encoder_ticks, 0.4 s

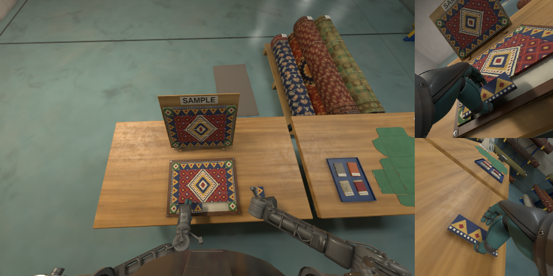R joints -13 49 -57 108 -4 -92 153, 171 -331 842, 0 0 -100, 5 -100 0, 56, tips 15 11 124, 24 82 125, 6 82 125, -10 40 66. L joints -29 33 -62 105 -61 -62 98, 127 102 852, 10 1 -99, -99 -6 -10, 45, tips 15 -16 124, 24 -76 125, 6 -76 125, -10 -42 56. Torso joints 599. Base. Head 0 69. Camera 216 0 1737, 36 0 -93, 0 -100 0
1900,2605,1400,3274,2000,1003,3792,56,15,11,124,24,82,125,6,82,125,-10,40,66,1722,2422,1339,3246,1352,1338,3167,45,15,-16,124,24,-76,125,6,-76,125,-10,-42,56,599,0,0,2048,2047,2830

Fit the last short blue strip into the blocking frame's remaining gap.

1901,2604,1399,3273,1998,1003,3791,56,16,12,124,24,81,125,6,82,125,-10,40,65,1731,2411,1333,3228,1350,1353,3159,30,16,-30,122,23,-69,124,6,-68,124,-10,-42,56,599,0,0,2048,2047,2830
